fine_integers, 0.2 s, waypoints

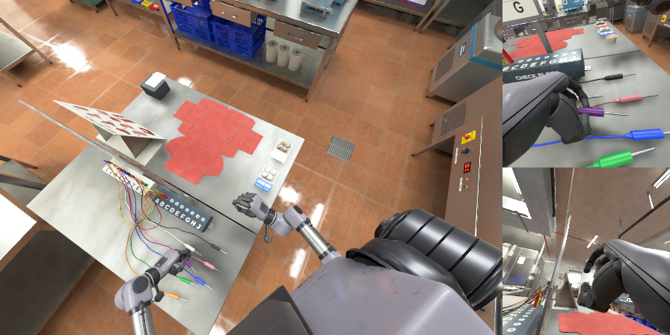R 333 -34 175, 73 63 -28, 44 -10 89, 8, tips 15 30 108, 22 63 109, 5 43 74, -11 40 66, -27 38 60. L 269 269 19, -35 -25 -91, -67 74 6, 0, tips 12 -35 108, 22 -55 109, 5 -44 67, -11 -41 59, -27 -38 54. Base. Head -34 69. Camera 206 -32 861, 30 -20 -93, -57 -82 0
33311,-3440,17483,13351,18855,16758,804,1526,3021,10813,2234,6302,10941,500,4348,7428,-1130,3999,6600,-2703,3758,5960,26862,26881,1909,9938,-25234,1445,0,1196,-3514,10763,2163,-5531,10891,500,-4373,6657,-1149,-4050,5892,-2730,-3826,5350,0,0,0,-6007,12009

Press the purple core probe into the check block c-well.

33330,-3449,17484,13351,18854,16754,819,1506,3012,10775,2210,6314,10946,500,4348,7437,-1157,4076,6558,-2749,3831,5899,29691,26716,5386,9830,-25896,1610,0,1726,-4622,10331,2064,-4435,10346,500,-4373,6357,-1148,-4148,5667,-2719,-3882,5216,17,13,-2,-5998,12008
